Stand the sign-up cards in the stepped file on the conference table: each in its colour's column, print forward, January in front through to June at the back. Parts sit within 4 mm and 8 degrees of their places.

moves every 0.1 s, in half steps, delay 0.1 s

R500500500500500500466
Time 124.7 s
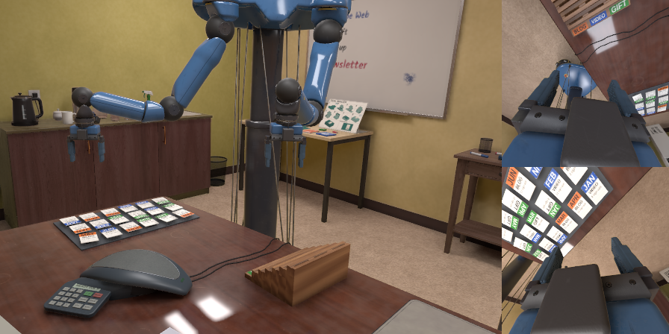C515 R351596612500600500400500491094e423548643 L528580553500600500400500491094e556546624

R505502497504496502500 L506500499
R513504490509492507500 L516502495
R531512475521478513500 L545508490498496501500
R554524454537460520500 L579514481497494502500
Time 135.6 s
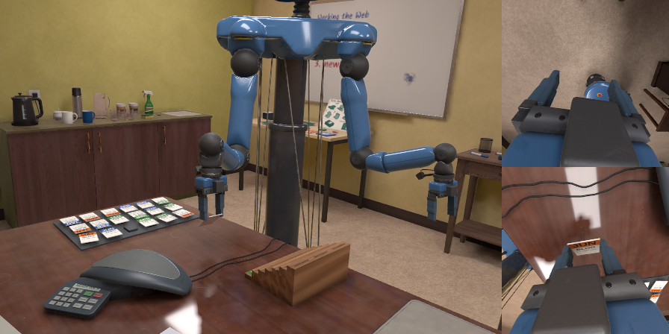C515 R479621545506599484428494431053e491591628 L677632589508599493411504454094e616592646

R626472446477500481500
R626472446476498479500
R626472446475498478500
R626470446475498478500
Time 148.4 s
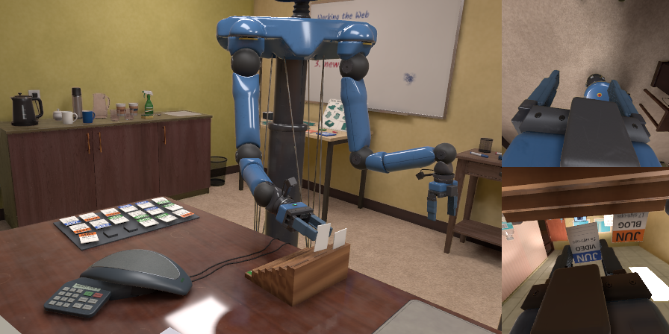C515 R551610494563521425575511566053e500587616 L677632589508599493411504454094e616592646

R500520500502500499500
R501520502
R501516502502500499500
R500516500506500494500
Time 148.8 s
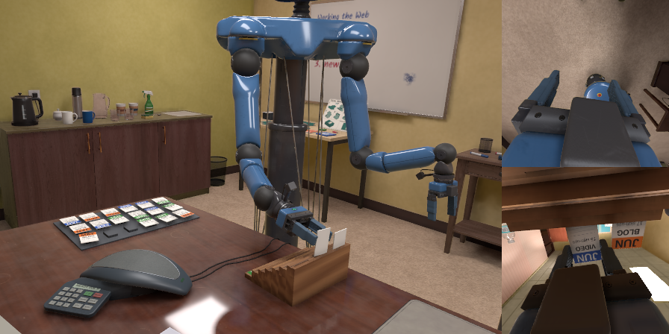C515 R552615494563521425575510566053e501587616 L677632589508599493411504454094e616592646

R496518498508500490500
R495518496508500490500
R496516498507500491500
R497512499
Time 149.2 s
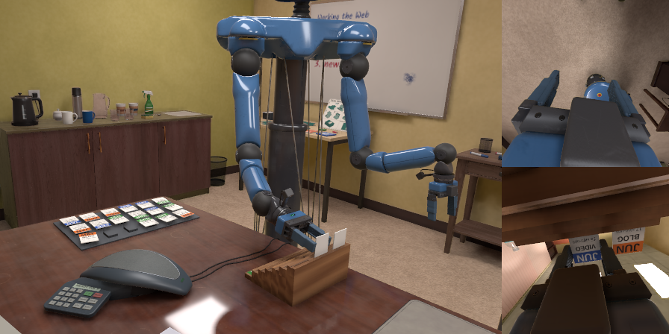C515 R551619494565521427575500566053e500586613 L677632589508599493411504454094e616592646

hold
R500502500
hold
hold
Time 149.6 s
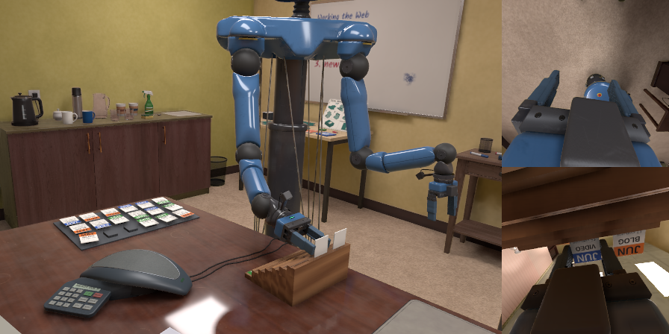C515 R551619494565521427575500566053e500586613 L677632589508599493411504454094e616592646

hold
R500500500500500500510
R500500500500500500508
hold
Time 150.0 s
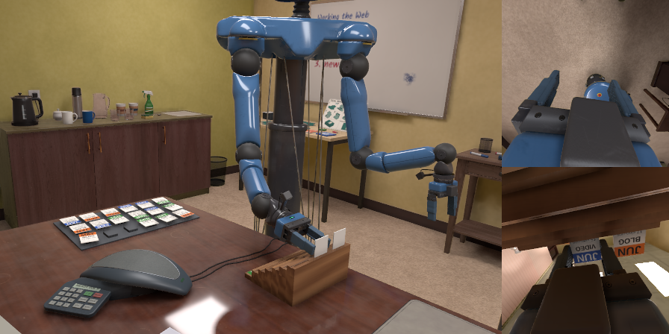C515 R551619494565520427575500566053e500586613 L677632589508599493411504454094e616592646

hold
R500500500
hold
hold
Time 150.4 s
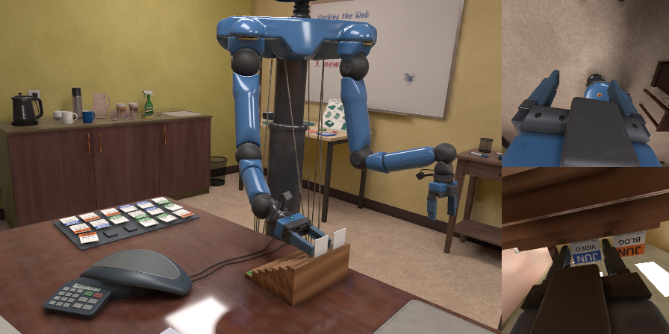C515 R551620494565521427575500566061e500586613 L677632589508599493411504454094e616592646

hold
hold
hold
hold
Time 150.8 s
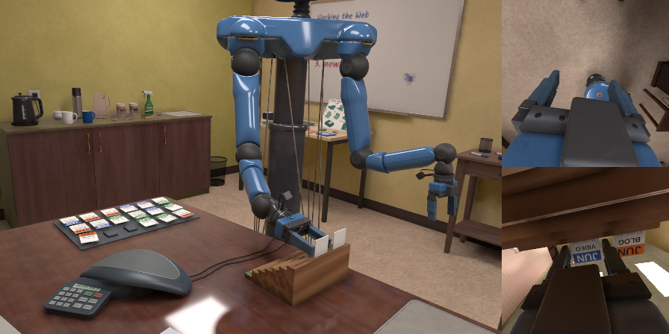C515 R551620494565521427575500566061e500586613 L677632589508599493411504454094e616592646

hold
hold
R493494509
R483488519
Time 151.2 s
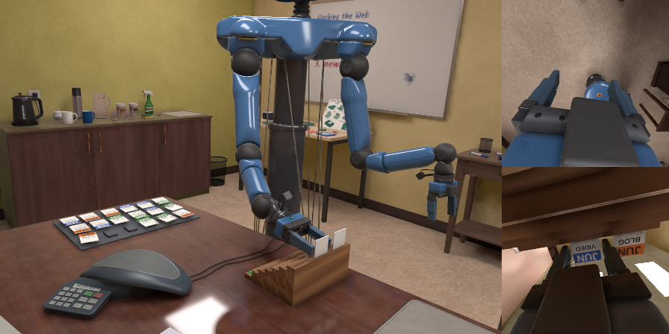C515 R550619494565521427575500566061e500587614 L677632589508599493411504454094e616592646

R458476539497500506500
R431464552490498515500
R404472554480494533500
R387486548471492550500
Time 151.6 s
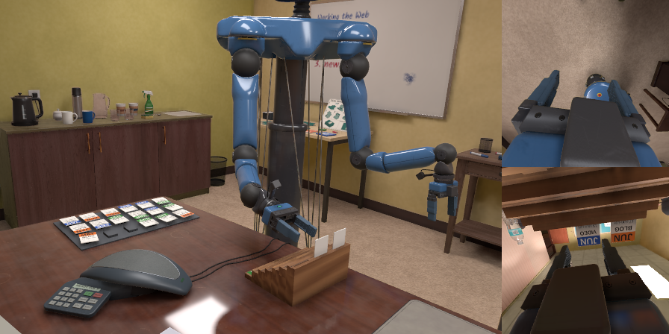C515 R539614503564523426574510567061e497590624 L677632589508599493411504454094e616592646

R379500543468490563500
R377508543467488570500
R376514545469484574500
R377518547470482576500
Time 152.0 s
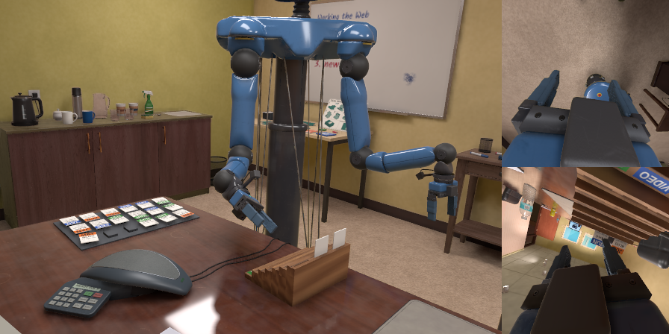C515 R512614513556534424551557564061e493593635 L677632589508599493411504454094e616592646

R379520551474480578500
R380524557480478579500
R383526562483474577500
R385528565487472577500
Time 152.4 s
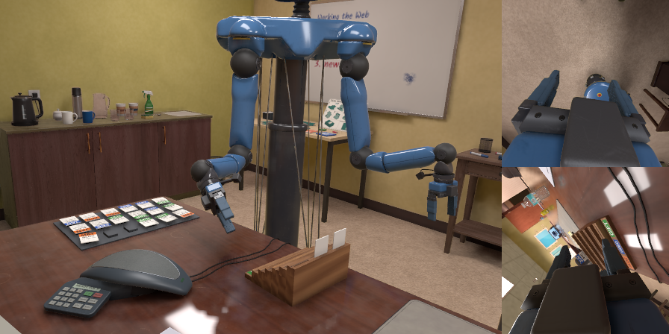C515 R482620527542552425491584553061e492594643 L677632589508599493411504454094e616592646

R388528571494470576500
R392528577497466574500
R397526584501462569500
R401526591505460567500
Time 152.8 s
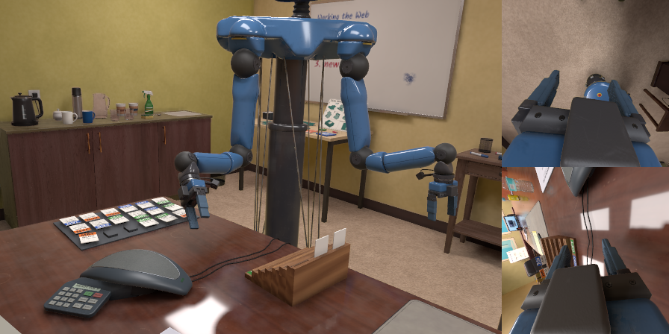C515 R459625544526568432436565541061e492594647 L677632589508599493411504454094e616592646

R406526597508458565500
R411526601513456562500
R419524606516452555500
R427522613521450551500
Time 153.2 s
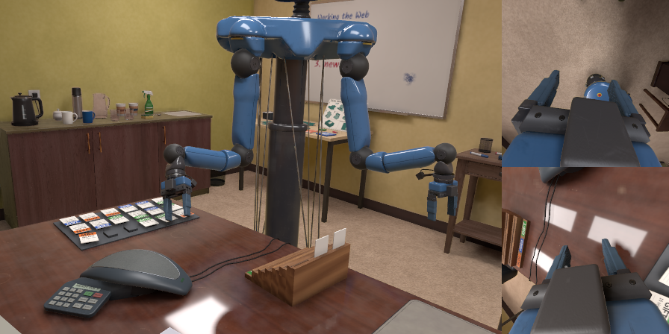C515 R439631567513582445405526517061e493594649 L677632589508599493411504454094e616592646

R435520618522448545500
R442518622526446540500
R451514626528444535500
R461512630528442528500
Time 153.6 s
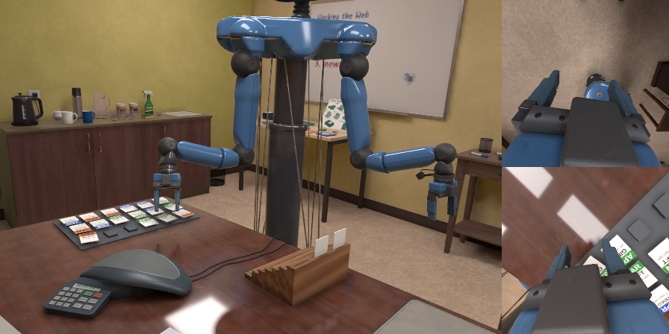C515 R428634590505592461401498485061e494594649 L677632589508599493411504454094e616592646

R470512634528440520500
R480510635527440514500
R493508630525440506500
R503512619523444500500
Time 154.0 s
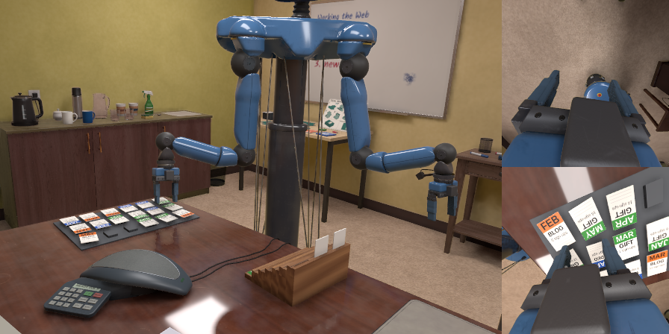C515 R422636619504598481418493443061e496594650 L677632589508599493411504454094e616592646

R505526583516460500500
R504536546509478499500
R502530520504490500500
R500518504502496499500
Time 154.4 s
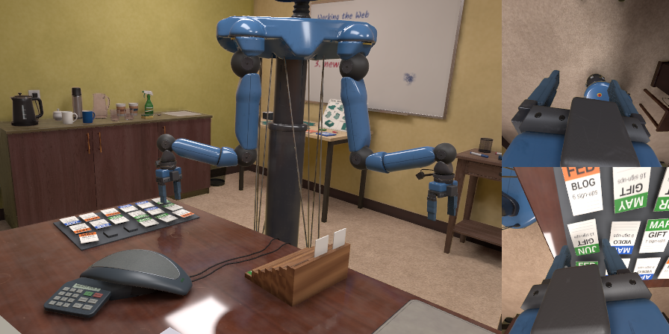C515 R423642635508599493435500424061e497594650 L677632589508599493411504454094e616592646

R500508500
hold
R500500500
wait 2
R499502498
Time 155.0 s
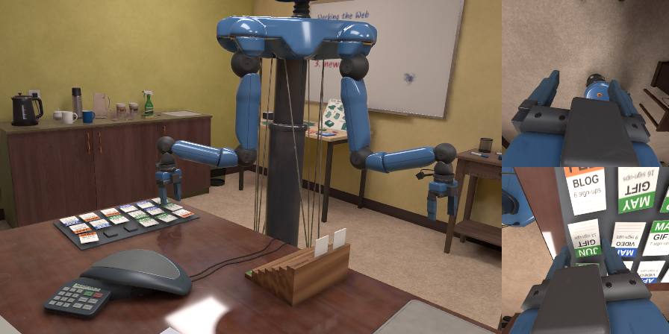C515 R423643635508599493436500423061e497594650 L677632589508599493411504454094e616592646

R496506498
R497512499
R499518498
R500520500
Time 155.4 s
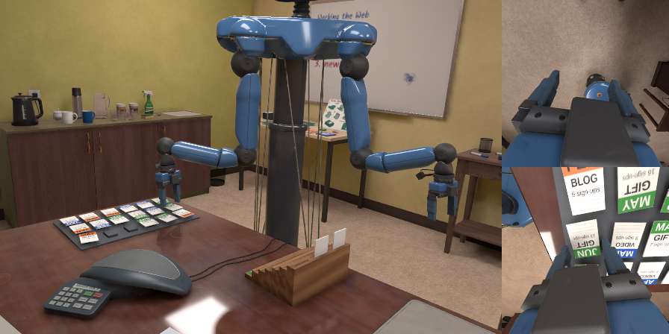C515 R423645635508599493436500423061e497594650 L677632589508599493411504454094e616592646

R500516500500500500489
R500510500
hold
hold
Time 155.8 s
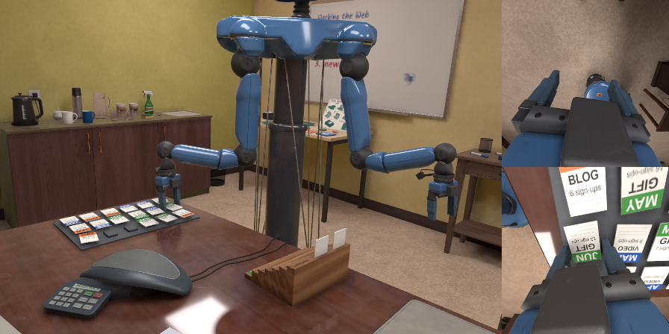C515 R423649635508599493436500423061e497594650 L677632589508599493411504454094e616592646

R500500500
hold
hold
R500500500500500500495
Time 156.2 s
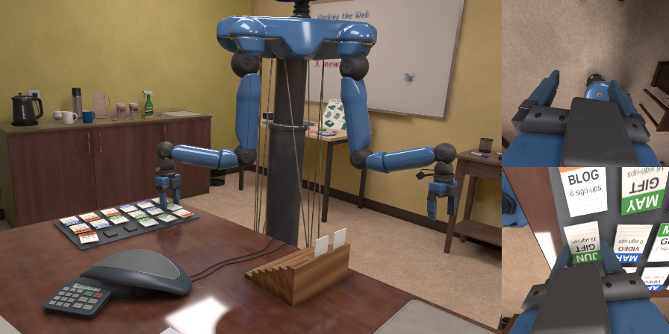C515 R423649635508599493436500423053e497594650 L677632589508599493411504454094e616592646

hold
hold
R500490500
R500476493500502500500
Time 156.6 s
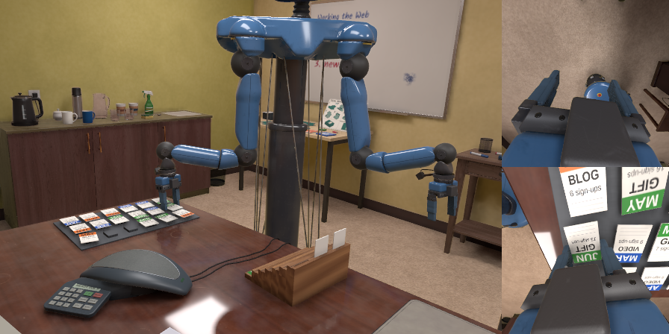C515 R423648635508599493436500423053e497594650 L677632589508599493411504454094e616592646

R503464461492516502500
R504458424484530505500
R510464394478540502500
R515474375470548497500
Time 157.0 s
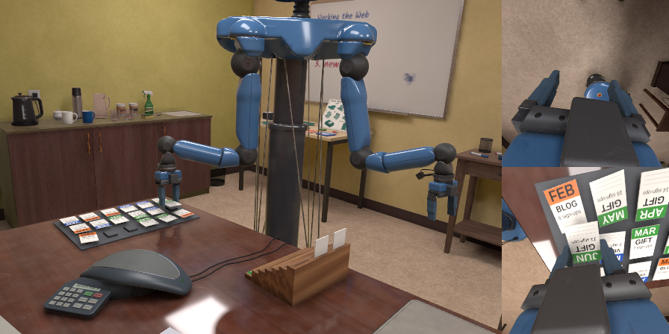C515 R423641623504599485425493435053e498594650 L677632589508599493411504454094e616592646

R522480368467550492500
R532478370466548485500
R540478372467546475500
R547478375468544470500
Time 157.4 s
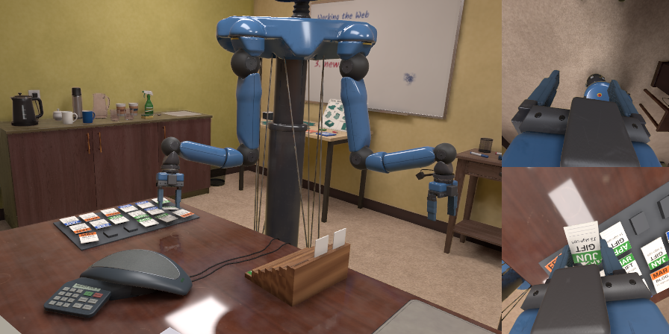C515 R431635591503591459404491473053e499594652 L677632589508599493411504454094e616592646

R552476379470540464500
R558474382471538459500
R564472383475536454500
R568470388479534449500
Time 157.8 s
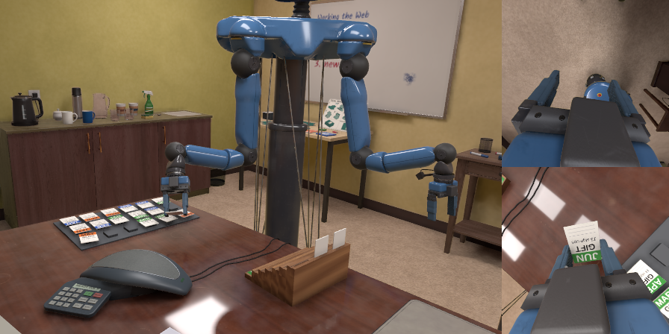C515 R443630565513578439402518502053e497594651 L677632589508599493411504454094e616592646

R573470392483532443500
R578470396485532439500
R582468398490530436500
R585466401495526433500
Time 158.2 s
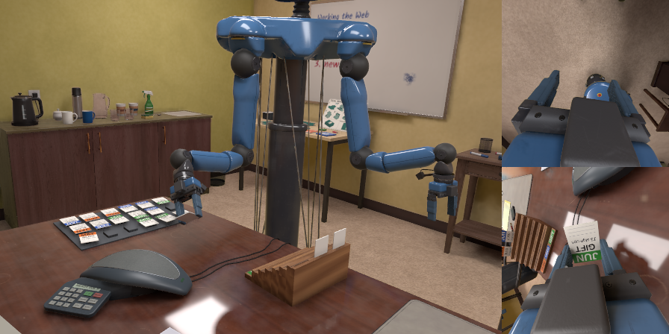C515 R458624544527564428418555519053e494594649 L677632589508599493411504454094e616592646

R588466406500524430500
R590466409505522425500
R593466413508520423500
R595468416514520422500
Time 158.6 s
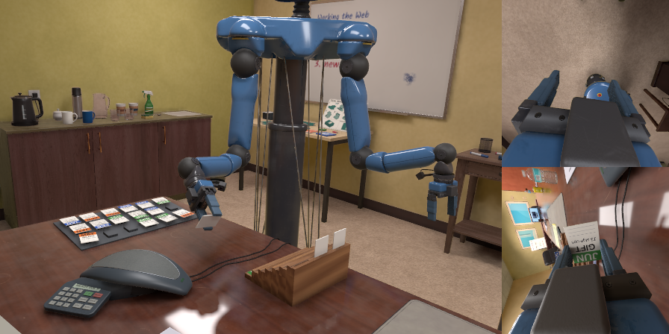C515 R478617524544547423463587531053e490593641 L677632589508599493411504454094e616592646

R597468420520518421500
R600468422524516419500
R602470426528514418500
R603474427533512418500
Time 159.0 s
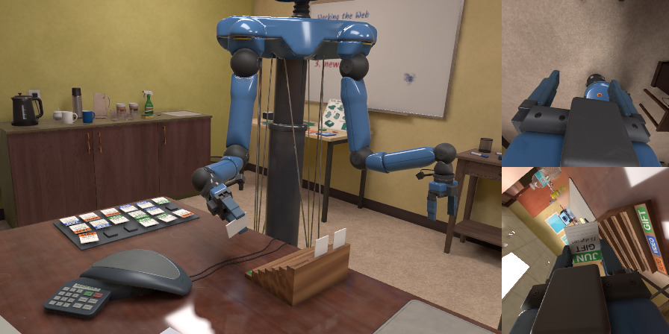C515 R500610506557529423522585548053e489592630 L677632589508599493411504454094e616592646

R604476429538510419500
R605482431541510420500
R603490434541510427500
R593498438538508438500
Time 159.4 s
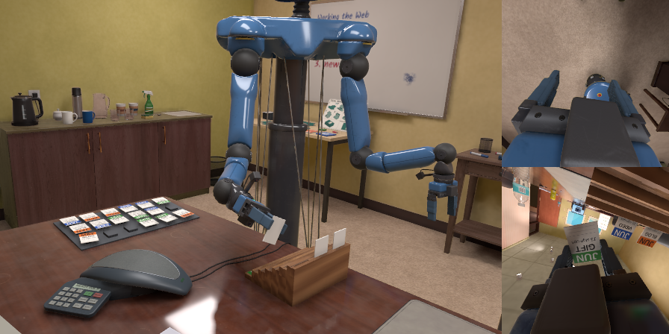C515 R527605489564513424569533564053e493586613 L677632589508599493411504454094e616592646

R570512449528504460500
R545522462515502482500
R522522478506500494500
R505514492502500499500
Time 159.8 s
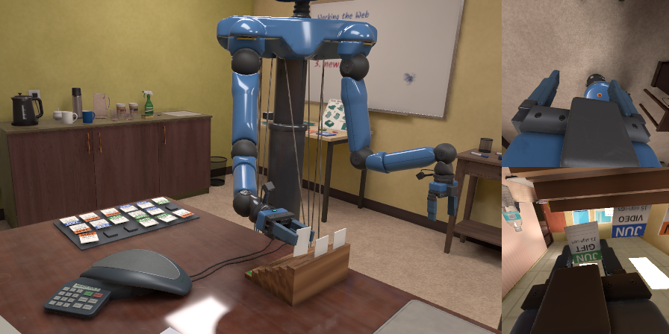C515 R538609480565510425574510566053e496580601 L677632589508599493411504454094e616592646

R497506499
hold
hold
R500500500
R500502500
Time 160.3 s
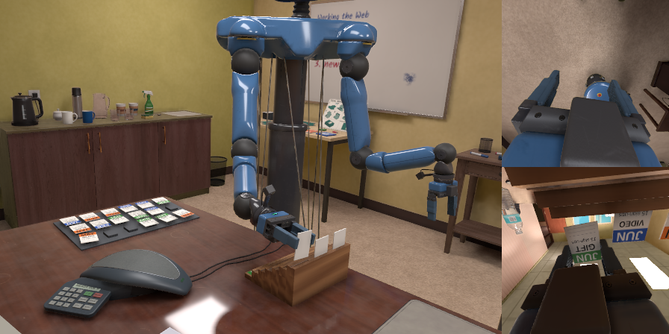C515 R538610480565511425575510566053e496580601 L677632589508599493411504454094e616592646

R500512500
R500520500
R501518502
R501514502502500499500
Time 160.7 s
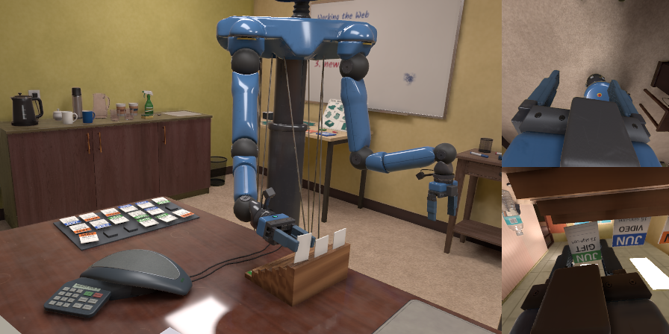C515 R538612480565510425575510566053e497579600 L677632589508599493411504454094e616592646

R500516500506500494500
R496520498510500489500
R495518496508500490500
R496516498508500493500
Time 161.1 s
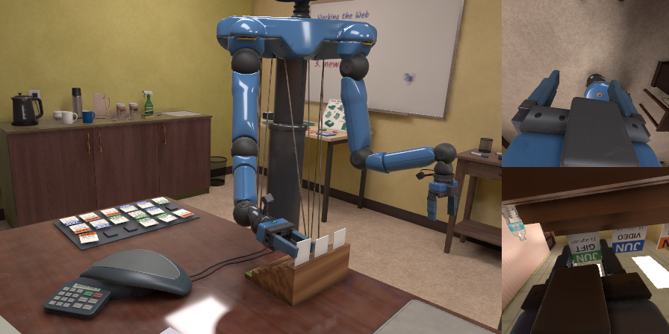C515 R538617480566511425575503566053e496577596 L677632589508599493411504454094e616592646

R497510499
R498506501
hold
hold
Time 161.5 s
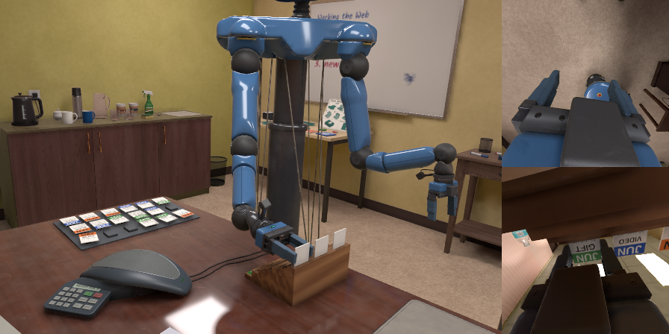C515 R537619480566511426575500566053e496576595 L677632589508599493411504454094e616592646

hold
R500502500500500500510
R500502500500500500508
hold
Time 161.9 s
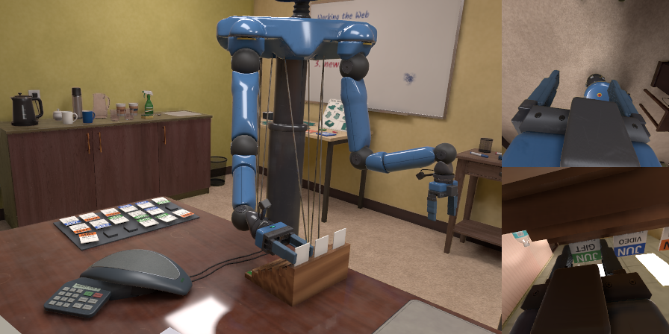C515 R537619480566511426575500566055e496575594 L677632589508599493411504454094e616592646

hold
R500498500
hold
hold
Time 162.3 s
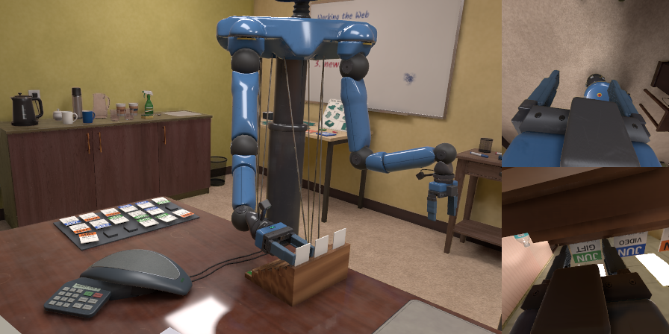C515 R537619480566511426575500566061e496576594 L677632589508599493411504454094e616592646

hold
hold
hold
R494496506
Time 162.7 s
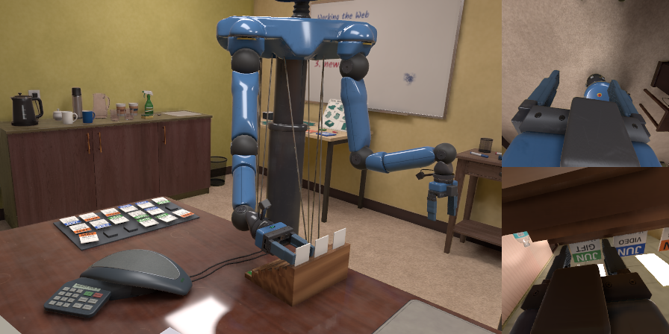C515 R537619480566511426575500566061e496576594 L677632589508599493411504454094e616592646

R485490514
R463482529505500504500
R443474541510498508500
R416478547516496516500
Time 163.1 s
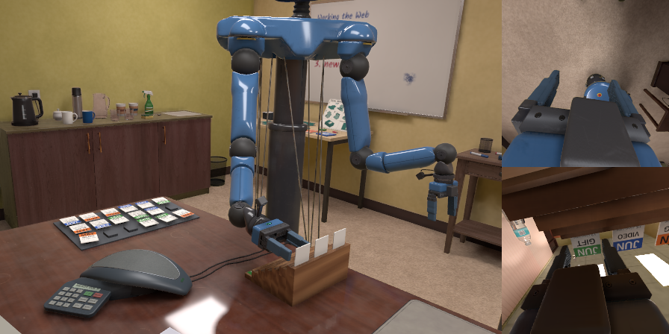C515 R533617483566513426575500566061e494580601 L677632589508599493411504454094e616592646

R393486547523494523500
R380496545528496528500
R376500545527496526500
R375500544523496523500
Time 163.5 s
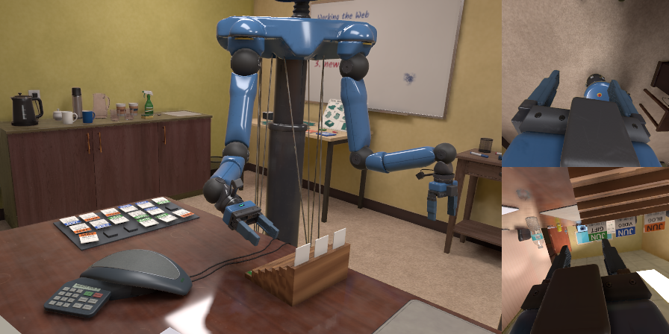C515 R511614493564536432573501569061e488586612 L677632589508599493411504454094e616592646

R374500542522494522500
R374500542522494522500
R375500544522494522500
R375500544523494523500
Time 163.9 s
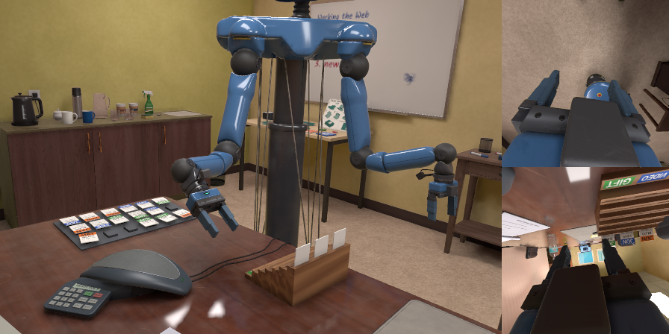C515 R483614503558557442570501571061e479584612 L677632589508599493411504454094e616592646

R374500542523494523500
R376502541524494525500
R381502542528494528500
R400500536523496523500
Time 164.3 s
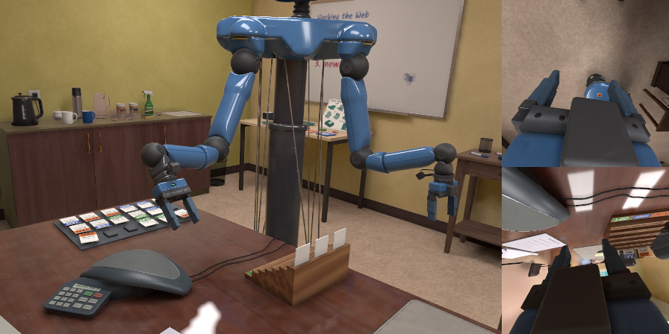C515 R455614513547576455568501573061e469579607 L677632589508599493411504454094e616592646

R425498526516496516500
R454498516510496508500
R476498507
R492500502
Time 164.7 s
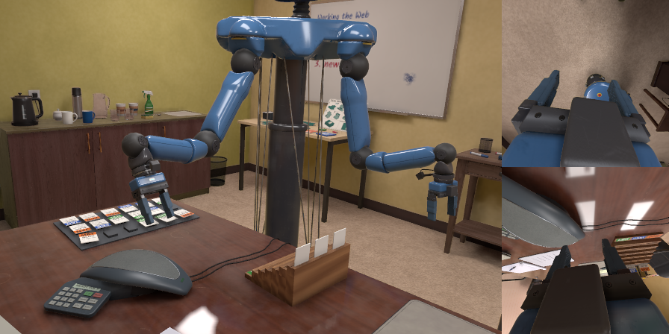C515 R438614519538586467566500575061e462574603 L677632589508599493411504454094e616592646

hold
hold
hold
hold
B502498493
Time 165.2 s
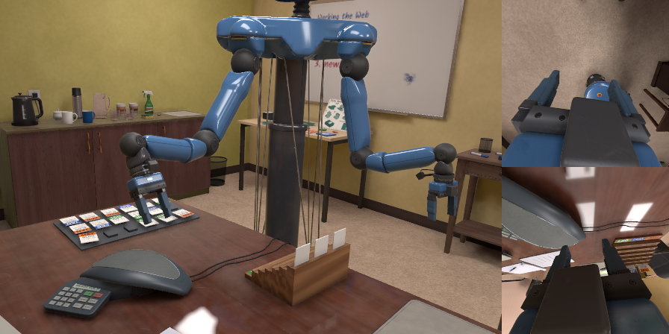C515 R437614519538587467566500575061e461574603 L677632589508599493411504454094e616592646

B506493479
B510486462
B513480449
B514476439
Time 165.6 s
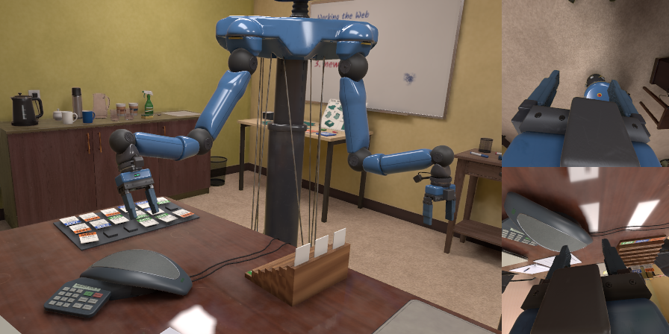C515 R422614526535587464572500570061e454574606 L666632575507599492408503462094e611592639

B515475435
B515475435
B514478441
B511482452
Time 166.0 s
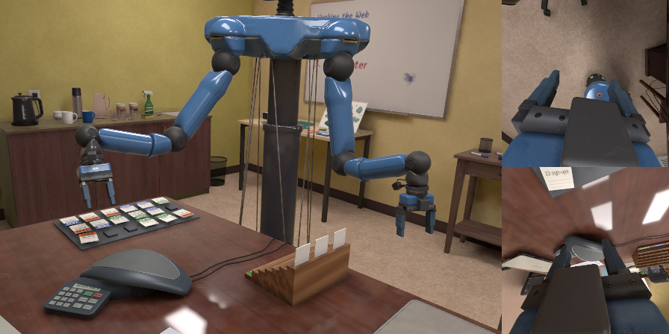C515 R383615546528586458584499554061e432574618 L632632546506599491402504481094e592592620

B508488466
B504494482
R504496501
hold
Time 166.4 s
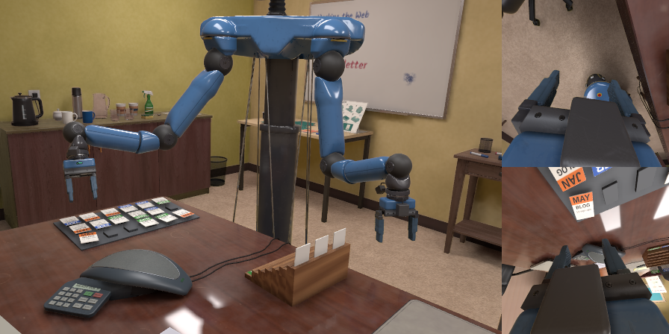C515 R367615558524586456588499547061e421574627 L616632536505599491401504490094e580592611

hold
hold
hold
hold
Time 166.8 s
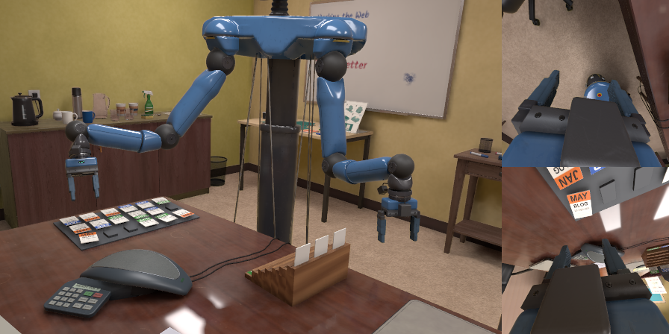C515 R369614557524586456588500547061e421574627 L618632536505599491401504489094e581592611

hold
hold
hold
R502506501
